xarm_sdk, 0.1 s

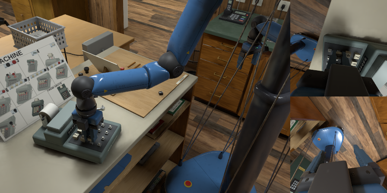R 210 -215 944, 0 0 -100, 0 -100 0, 94. L 92 675 929, 0 0 -100, 73 68 0, 18. Base. Camera -570 818 1636, 69 -38 -62, -46 -89 3
right.set_servo_cartesian([210.1, -214.9, 944.5, 180.0, 0.1, 0.1])
right.set_gripper_position(850)
left.set_servo_cartesian([92.3, 675.3, 928.9, 180.0, -0.2, 133.1])
left.set_gripper_position(166)
base.move(0.0, 0.0, 0.0)

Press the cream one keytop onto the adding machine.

right.set_servo_cartesian([210.1, -214.5, 944.4, 179.9, 0.0, 0.1])
left.set_servo_cartesian([92.2, 675.7, 927.2, 180.0, -0.2, 133.1])
left.set_gripper_position(3)
